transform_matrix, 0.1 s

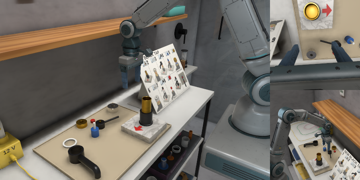R 533 102 1017, 0 0 -100, 0 100 0, 79. Base. Camera 38 789 1378, 52 -74 -43, -82 -57 0
matrix: -1.000 0.001 -0.004 0.533 0.001 1.000 -0.004 0.102 0.004 -0.004 -1.000 1.017; gripper: 0.079
base: 0.000 0.000 0.000

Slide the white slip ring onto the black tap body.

matrix: -1.000 0.001 0.005 0.551 0.001 1.000 -0.003 0.164 -0.005 -0.003 -1.000 0.987
base: 0.000 0.000 -0.001
